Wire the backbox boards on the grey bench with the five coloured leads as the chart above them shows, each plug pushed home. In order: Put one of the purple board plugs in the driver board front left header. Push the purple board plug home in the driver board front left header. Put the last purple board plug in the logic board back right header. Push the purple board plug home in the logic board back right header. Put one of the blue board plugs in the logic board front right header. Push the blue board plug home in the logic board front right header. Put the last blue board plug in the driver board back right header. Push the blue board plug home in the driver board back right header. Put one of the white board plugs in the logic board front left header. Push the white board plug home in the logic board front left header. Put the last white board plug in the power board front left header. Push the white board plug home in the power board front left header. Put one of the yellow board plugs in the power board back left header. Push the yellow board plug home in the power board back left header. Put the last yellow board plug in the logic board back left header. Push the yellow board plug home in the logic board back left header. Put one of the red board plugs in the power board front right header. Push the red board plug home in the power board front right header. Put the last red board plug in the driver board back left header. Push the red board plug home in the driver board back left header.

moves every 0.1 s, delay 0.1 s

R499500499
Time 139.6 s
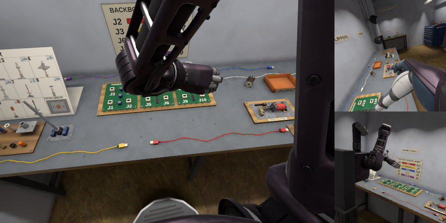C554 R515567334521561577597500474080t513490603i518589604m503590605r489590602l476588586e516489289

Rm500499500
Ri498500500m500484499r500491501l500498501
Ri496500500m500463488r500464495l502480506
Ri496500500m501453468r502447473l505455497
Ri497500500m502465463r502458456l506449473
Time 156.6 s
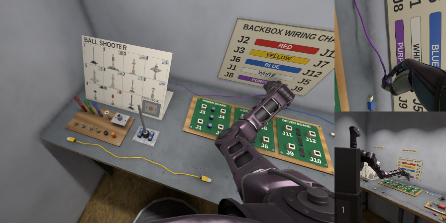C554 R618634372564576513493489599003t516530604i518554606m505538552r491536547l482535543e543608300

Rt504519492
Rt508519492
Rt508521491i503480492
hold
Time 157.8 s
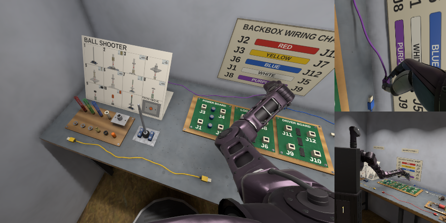C554 R618634372564576513493489599004t516529604i513553605m505538552r491536547l482535543e543608300

hold
hold
hold
R506491497
R515482493
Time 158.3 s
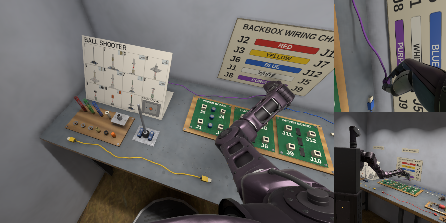C554 R618634372564576513493489599004t515528604i513553605m505538552r491536547l482535543e544608300

R525476489503503503500
R529476487506507506500
R528481487510510508500t499516494
R525487488511512509500
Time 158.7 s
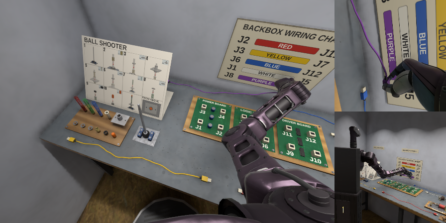C554 R626626369561578513498485599004t515528604i513553605m505538552r491536547l482535543e549606301

R522492490511513509500
R520494490511513509500
R519495490511513509500
R519495489511513509500e506490507
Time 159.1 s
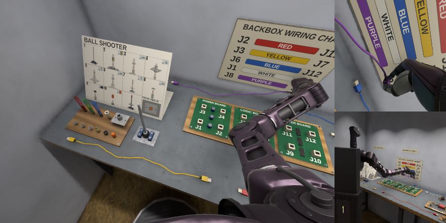C554 R635623365554583516517471594004t512528604i513553605m505538552r491536547l482535543e553603303

R519496489511513510500
R518497489511513510500
R519496489511513509500
R518496489511512508500
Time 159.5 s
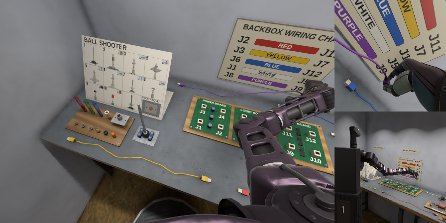C554 R644621360544587521540460582004t512528604i513553605m505538552r491536547l482535543e556598305

R514497491509510507500
R510498493506507505500
R505498496503504503500
hold
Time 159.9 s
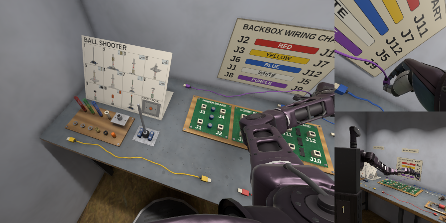C554 R649621357539588526554455572004t512528604i513553605m505538552r491536547l482535543e559596306

Rt503516495i503485495
hold
hold
R495498493502503502500
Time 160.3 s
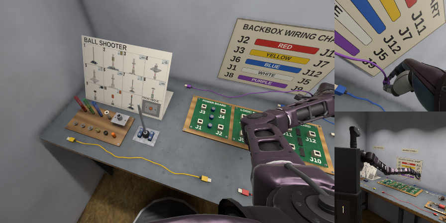C554 R650621357539588526554455571004t512528605i514553605m505538552r491536547l482535543e559596306

R491497487505506504500
R486496480508509506500
R483495475510511508500
R481495472511512510500e473499509
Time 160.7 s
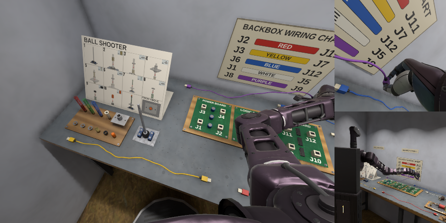C554 R647620353537589528561454564004t512528605i514553605m505538552r491536547l482535543e554597307

R480495471512513510500
R479495470512513510500t504516494
R480495470511513510500
R480496469511514511500
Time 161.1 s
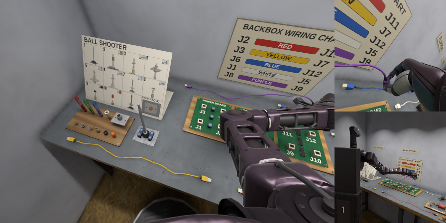C554 R638618341531587538578454542004t513528605i514553605m505538552r491536547l482535543e540597311

R480496469511514511500
R479497469512513510500
R479497469512513510500e482489507
R479497468511513510500e484487508
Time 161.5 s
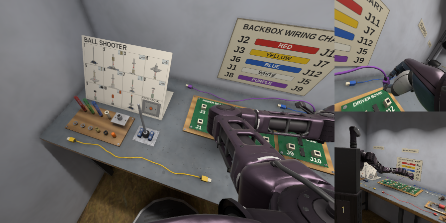C554 R631617330527585546589460522004t513528605i514553605m505538552r491536547l482535543e534595313

R479498468511513510500e486486508
R480502470511513510500e488490505
R481507472512513510500
R485515477511512510500
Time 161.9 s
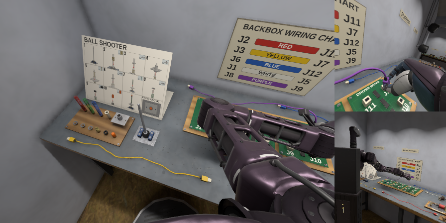C554 R622617317525580555596472497004t513528605i514553605m505538552r491536547l482535543e526590316

R488522483509511509500
R493527490507509507500
R497529495505506505500
R499528498504505503500
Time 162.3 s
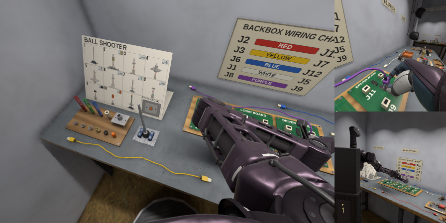C554 R618626312524575562597484481004t513528605i514553605m505538552r491536547l482535543e524592314

R499524499503504503500e501506496
R499516499e501503498
R499506500501501501500
hold
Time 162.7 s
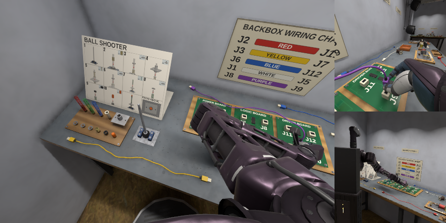C554 R618634312525573563596488476004t513528605i514553605m505538552r491536547l482535543e524594313

R499500500
hold
hold
hold
R499499499501502500500
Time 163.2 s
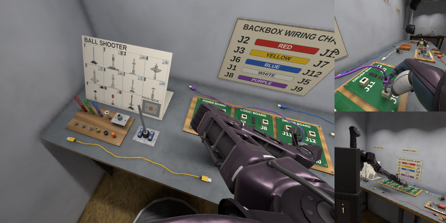C554 R618635312524573563596488476004t513528605i514553605m505538552r491536547l482535543e524594313

R499499499502505500500e500491506
R499500500503508500500t504516494e501484510
R500501500504510500500
R499502500504510500500
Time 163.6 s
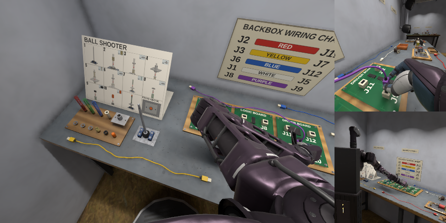C554 R618635312531571564594490467004t514528605i514553605m505538552r491536547l482535543e524589316

R499501499504508500500
R498501499502505501500
R499502499501503501500
R499502500e502498501
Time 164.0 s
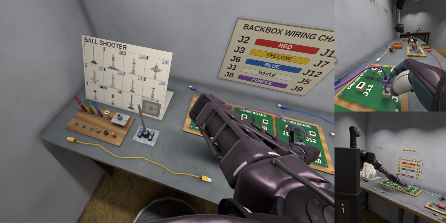C554 R618635312535569563591492459004t515528605i514553605m505538552r491536547l482535543e523588317

R500502500e502500500
R499502500e501501500
R499503499e501503499
R499503499500498499500e501504498
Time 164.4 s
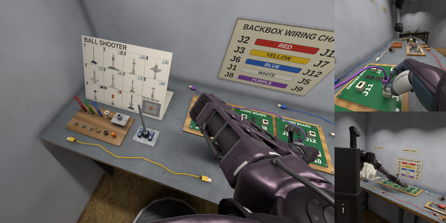C554 R618637312535569563590492458004t515528605i514553605m505538552r491536547l482535543e523587317

R500502499500496499500e503506497
R499502499500498500500e502504498
R499502499500505500500e499495503
R498502500500505500500e502489506
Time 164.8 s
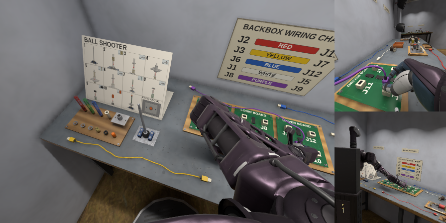C554 R618638312534569564591491460004t515528604i514553605m505538552r491536547l482535543e523589316

R499502500500498500500t501515494e507496503
R499503500e507501500
R499504500500502500500
R498504501
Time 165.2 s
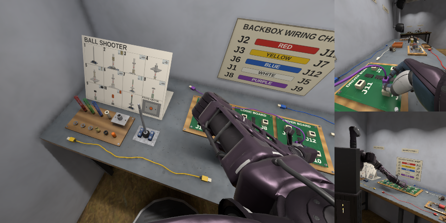C554 R618638312535569564591491460004t516529604i514553605m505538552r491536547l482535543e525587317

R499499500500498500500t499514495i501484494
hold
hold
hold
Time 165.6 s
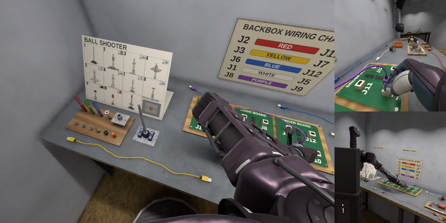C554 R618638312535568564591491460004t515529604i513553605m505538552r491536547l482535543e525587317

hold
hold
R499495500
R499490500
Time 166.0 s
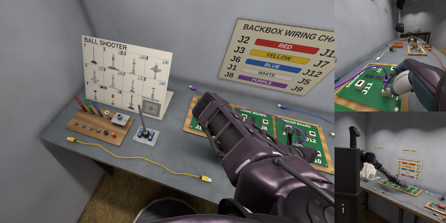C554 R618638312535568564591491460004t515529604i513553605m505538552r491536547l482535543e525587317

R499490500
hold
R499498499
Rt500514495i503483494
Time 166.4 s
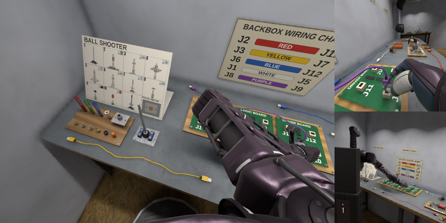C554 R618635312535569564591491460004t514529604i513553605m505538552r491536547l482535543e525585318

hold
hold
hold
hold
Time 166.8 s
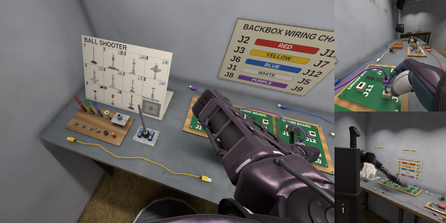C554 R618635312535569564591491460004t513529604i513553605m505538552r491536547l482535543e525585318

R500499500499498497500
R500500500498497495500
R499500500498497494500e496509495
R499500500499498495500
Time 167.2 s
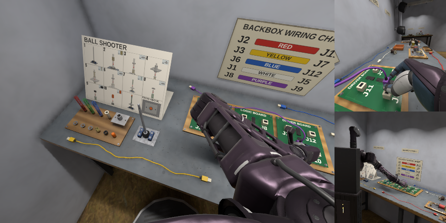C554 R618635312536568564592485463004t513529604i513553605m505538552r491536547l482535543e523588316

R499502500e502501500
R499504500e504499501
R500504499
R500503499500499500500
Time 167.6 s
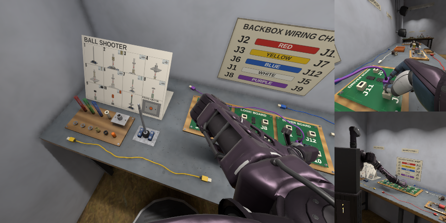C554 R618637312537567564592483464004t513529604i513553605m505538552r491536547l482535543e524588316

R500503499500497500500
R499503499500497500500
R498503499500502500500
R498503500500506500500
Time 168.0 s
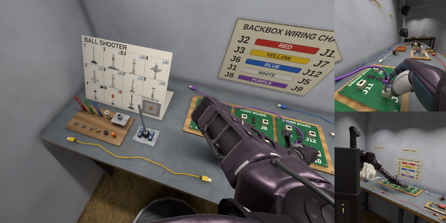C554 R618638312536567565593483466004t514529604i513553605m505538552r491536547l482535543e525590316

R499504501500501501500
R500500500500498500500
R500499499
hold
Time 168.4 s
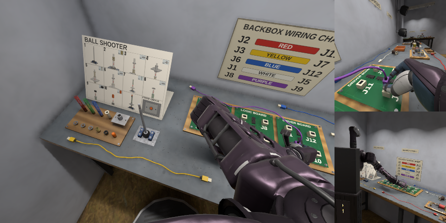C554 R618638312537567564592483464004t514528604i513553605m505538552r491536547l482535543e524590316

hold
hold
hold
R500495499
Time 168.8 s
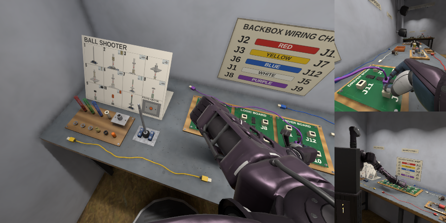C554 R618638312537567564592483464004t513528604i513553605m505538552r491536547l482535543e524590316

R499491499
R499492499
R499495500
hold
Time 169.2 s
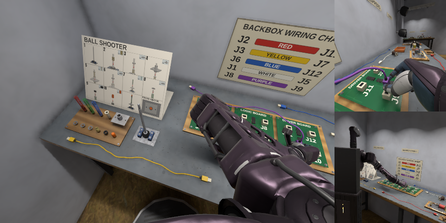C554 R618635312537567564592483465004t513528604i513553605m505538552r491536547l482535543e524588316

hold
hold
R499500499501501501500
R500500499501502504500
R500500499502502506500
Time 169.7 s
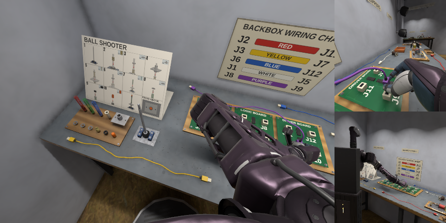C554 R618635312537567564592484464004t513528604i513553605m505538552r491536547l482535543e524587317

R500499500503502508500
R499499500503502508500
R499499500502502506500
R499500500501501504500
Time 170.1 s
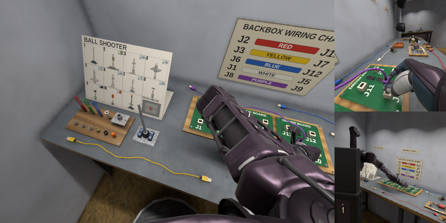C554 R618635312532568565592494461004t513528604i513553605m505538552r491536547l482535543e528582319

R499501500
R499502499
R499503499
R499503499
